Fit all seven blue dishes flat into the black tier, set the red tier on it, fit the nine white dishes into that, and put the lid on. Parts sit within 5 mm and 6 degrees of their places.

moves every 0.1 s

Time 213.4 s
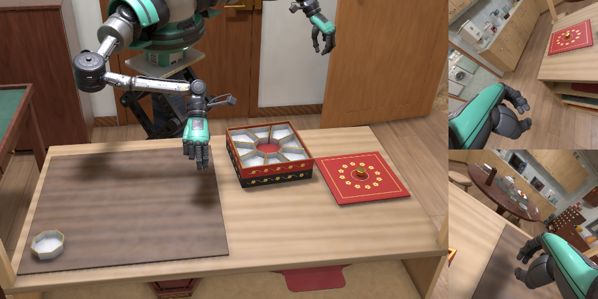C536 R486714524499597477500477403014t515533624i523561625m506561626r490540566l479539559e401660568 L594687668500600500422500563013t515467624i524440625m507439625r490460566l478461560e550658763

R451500472503505500500
R451499473502505500500
R450500473503505500500
R450499473503505500500
R451499473503505500500
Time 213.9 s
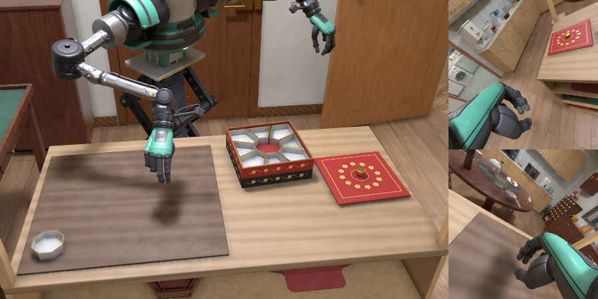C536 R458714509497599483491483402014t515533624i523561625m506561626r490540566l479539559e385652574 L594687668500600500422500562013t515467624i524440625m507439625r490460566l478461560e550658763

R451499473502505500500
R451499472502505500500
R450500472503505500500
R450500473503505499500
R451499473502505499500
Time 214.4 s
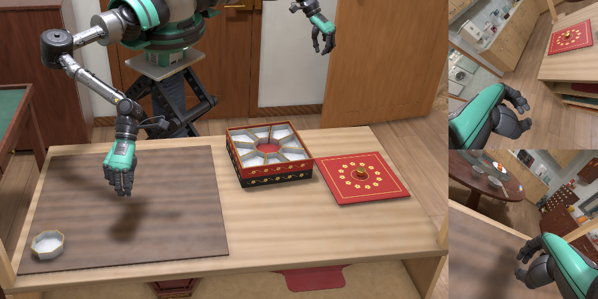C536 R432714495497599488482488402014t515533624i523561625m506561626r490540566l479539559e376646579 L594687668500600500422500562013t515467624i524440625m507439625r490460566l478461560e550658763

R451499473502505500500
R451500473502505500500
R450500472502505499500
R451499472503505499500
R451499473503505500500
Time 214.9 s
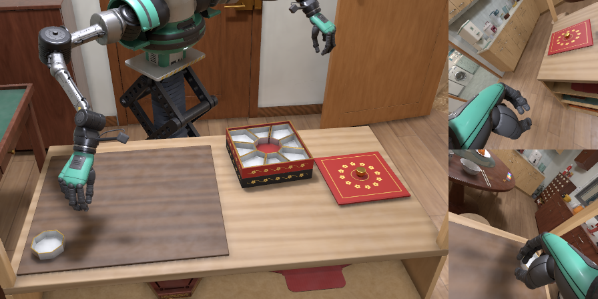C536 R407714480497600494473493404014t515533624i523561625m506561626r490540566l479539559e374644580 L594687668500600500422500562013t515467624i524440625m507439625r490460566l478461560e550658763

R451500473502505500500
R450501473502505499500
R451502473502505499500
R460510477502505499500
R477523486502503500500
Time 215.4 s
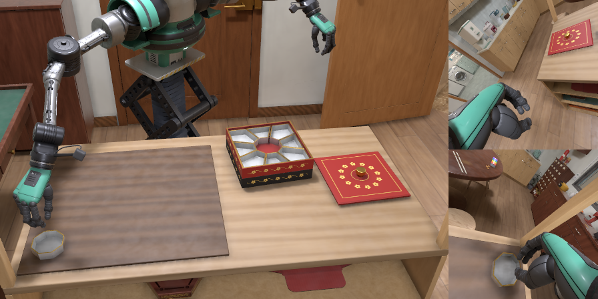C536 R383717468499600499465498406014t515533624i523561625m506561626r490540566l479539559e381650575 L594686668500600500422500562013t515467624i524440625m507439625r490460566l478461560e550658763

R491529494
R498524498
R500514500
R500506500
hold
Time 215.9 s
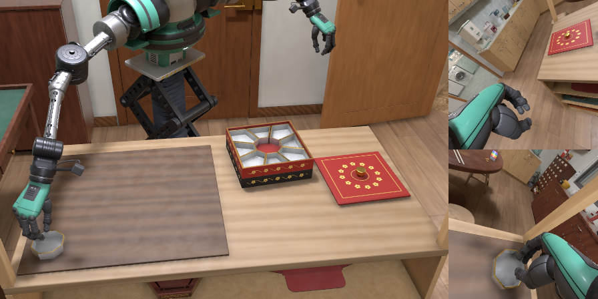C536 R382726467498600499465499406014t515533624i523561625m506561626r490540566l479539559e387656573 L594687668500600500422500562013t515467624i524440625m507439625r490460566l478461560e550658763

hold
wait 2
R501504500
R502509500500500499500
R502517500
R502520500
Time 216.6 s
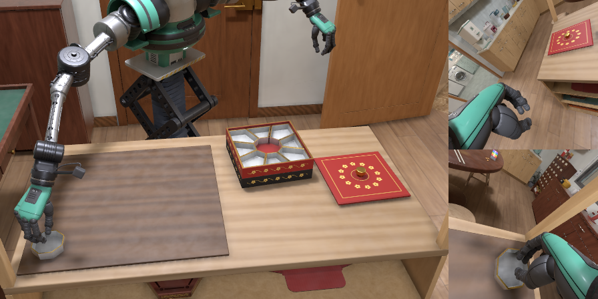C536 R383728467499600499465499406014t515533624i523561625m506561626r490540566l479539559e389658572 L594687668500600500422500562013t515467624i524440625m507439625r490460566l478461560e550658763

R501518500
R501511499
hold
R500501500
hold
